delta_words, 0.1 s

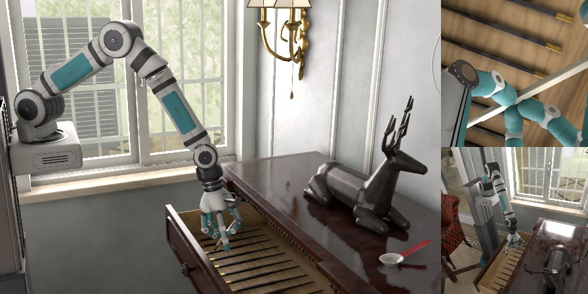R 11 665 1246, 22 97 -14, -94 24 22, 5, tips 0 -10 132, 90 -29 144, 7 9 132, -7 8 132, -89 -29 145. Camera 1703, 0 30 96, 100 0 0

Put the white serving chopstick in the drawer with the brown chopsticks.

R right 12 down 31 away 3 tipaway 1 cw 6 tipright 1 close 5t500504498i500500500m498497498r503495496l500500500
